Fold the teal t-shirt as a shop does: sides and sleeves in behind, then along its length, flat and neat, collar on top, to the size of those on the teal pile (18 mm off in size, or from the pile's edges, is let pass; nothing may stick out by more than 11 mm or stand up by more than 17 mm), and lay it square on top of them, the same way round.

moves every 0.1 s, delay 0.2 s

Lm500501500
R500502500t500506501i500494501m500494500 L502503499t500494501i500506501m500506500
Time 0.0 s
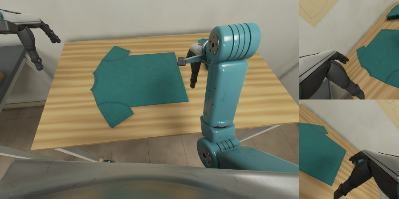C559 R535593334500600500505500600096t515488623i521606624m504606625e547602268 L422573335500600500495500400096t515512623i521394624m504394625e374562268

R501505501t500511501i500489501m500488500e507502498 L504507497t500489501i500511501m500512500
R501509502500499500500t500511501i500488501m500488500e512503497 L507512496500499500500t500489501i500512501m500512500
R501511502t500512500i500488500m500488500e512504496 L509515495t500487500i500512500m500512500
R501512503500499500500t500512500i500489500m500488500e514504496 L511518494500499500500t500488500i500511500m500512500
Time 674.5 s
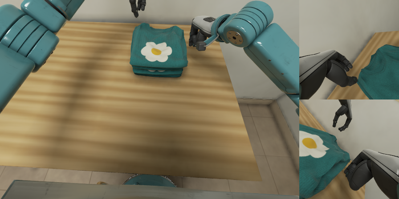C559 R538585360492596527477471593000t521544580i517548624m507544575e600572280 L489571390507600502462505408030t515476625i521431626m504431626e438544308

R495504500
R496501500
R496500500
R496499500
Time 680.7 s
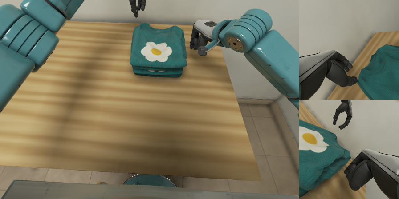C559 R540588361491595529477470593000t521544580i517548624m507544575e601573278 L489571390507600502462505408030t515476625i521431626m504431626e439544308

R498501509
R499500505
hold
hold
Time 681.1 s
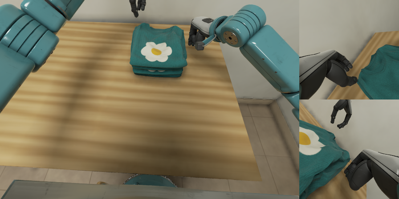C559 R539588366491595529477470593000t521544580i517548624m507544575e599573281 L489571390507600502462505408030t515476625i521431626m504431626e439544308

hold
R499501501500501499500
R498501502
R497500503
R497499504
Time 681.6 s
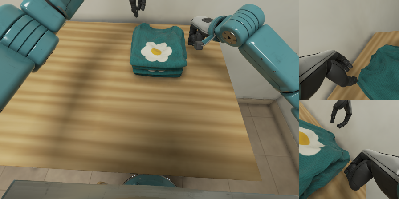C559 R539588366492595529478470593000t521544580i517548624m507544575e598573281 L489571390507600502462505408030t515476625i521431626m504431626e438544308

R495499503
R494500502
R494500502
R494500502
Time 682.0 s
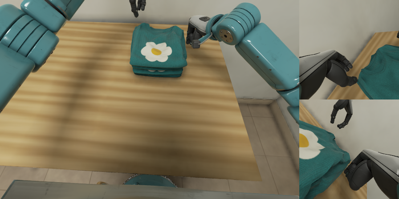C559 R537588368492595529478470593000t521544580i517548624m507544575e596573282 L489571390507600502462505408030t515476625i521431626m504431626e438544308

R494500501
R494500500
R494499500
R494499500
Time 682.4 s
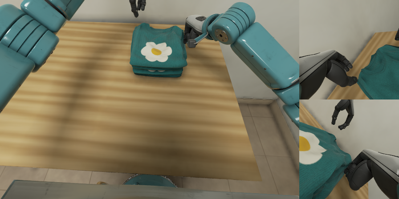C559 R534588368492595529478470593000t521544580i517548624m507544575e594573284 L489571390507600502462505408030t515476625i521431626m504431626e439544308

R495500500
R496500499e500497502
hold
R500500500
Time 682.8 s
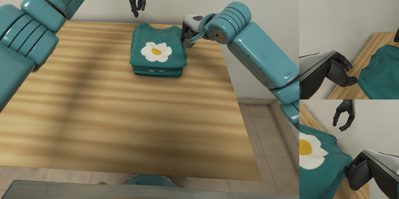C559 R532588368492595529478470593000t521544580i517548624m507544575e593573285 L489571390507600502462505408030t515476625i521431626m504431626e439544308

R504500500
R507500499
R510500498
R511500497
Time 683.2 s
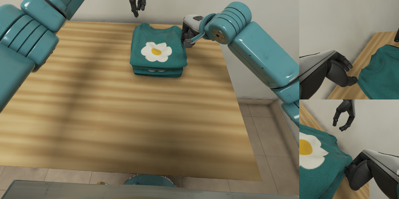C559 R533588368492595529478470593000t521544580i517548625m507544575e593572285 L489571390507600502462505408030t515476625i521431626m504431626e439544308

R511500494
R509501489
R506500484
R503500482
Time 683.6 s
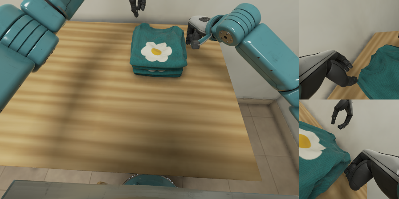C559 R537588366492595529478470593000t521544580i517548625m507544575e597572282 L489571390507600502462505408030t515476625i521431626m504431626e438544308

R501500482
R499500483
R498501485
R498501487
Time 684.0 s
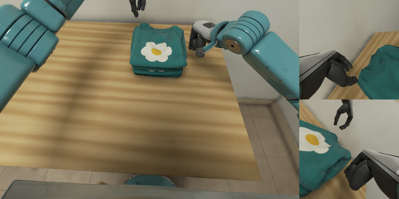C559 R538588358492595529478470593000t521544580i517548625m507544575e601573278 L489571390507600502462505408030t515476625i521431626m504431626e438544308

R498501489
R498501491
hold
hold
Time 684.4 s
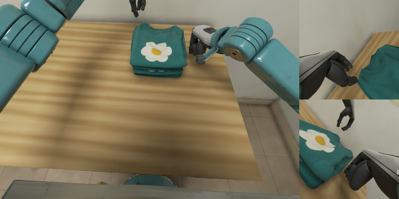C559 R538588353492595529478470593000t521544580i517548625m507544575e603575276 L489571390507600502462505408030t515476625i521431626m504431626e438544308

hold
R500496501499500500500 L496501498
R500493502 L493501496501499499500
R500490502 L489502493
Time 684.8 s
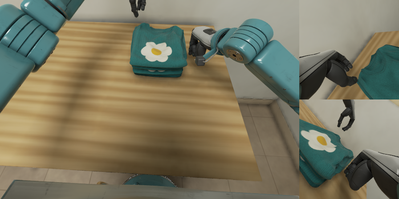C559 R537588352492595529478470593000t521544580i517548625m507544575e603575276 L489571390507600502462505408030t515476625i521431626m504431626e438544308

R501489503 L487504492502499500500
R501487504499499500500 L486505491502499500500e476511495
R501487505 L486507490502498499500
R501488507499500500500 L486508489502498499500
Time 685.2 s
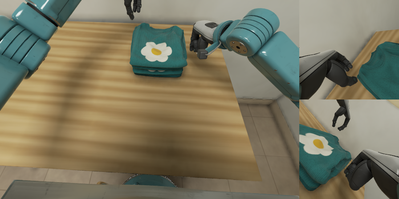C559 R538584353492596528478471593000t521544580i517548625m507544575e602573277 L484572387508600505463508407030t515476625i521431626m504431626e432549308

R501490508 L487510489502498499500
R500491509498500500500 L489511490502499499500
R499493511 L490512490502499499500
R497494515498500500500 L492514490
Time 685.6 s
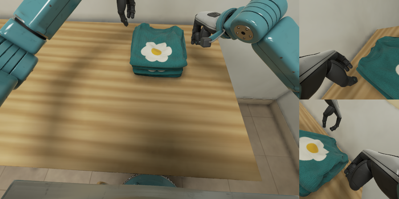C559 R538579356492596526477473593000t521544580i517548625m507544575e601570280 L478576383509599509466511407030t515476625i521431626m504431626e422555305

R495495517498500500500 L493516490
R493494519498500500500 L495517492
R492495521498500500500 L496517494
R491496522498500500500 L499515495
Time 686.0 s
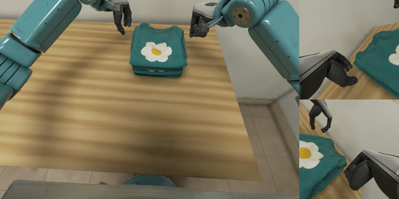C559 R536577363492597523477476594000t521544580i517548625m507544575e597567285 L475582378510599510467513407030t515476625i521431626m504431626e415560301

R490496522 L501513497
R490497520499500500500 L503510498
R490498519498500500500 L505507498
R490499517 L505503499
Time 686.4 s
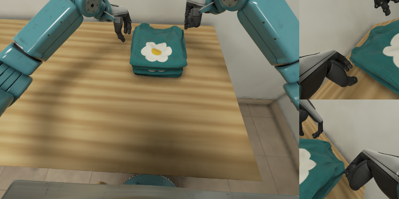C559 R532575372492598520477479595000t521544580i517548625m507544575e590563291 L475588377510599510467513407030t515476625i521431626m504431626e413564299

R490500516499500500500 L504501500
R491500515498500500500 L504500500
R491500513 L504500500
R491500512499500500500 L504500500
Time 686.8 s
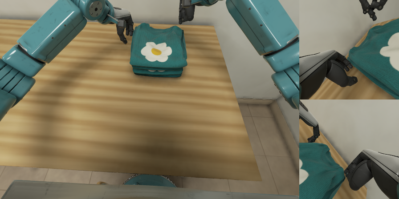C559 R528574379492598517477482596000t521544580i517548625m507544575e582560296 L476589376510599510467513406030t515476625i521431626m504431626e414565299

R491500511 L504499500
R492499510499501500500 L504499500
R493500508 L504500499
R494500507499500499500 L504500499
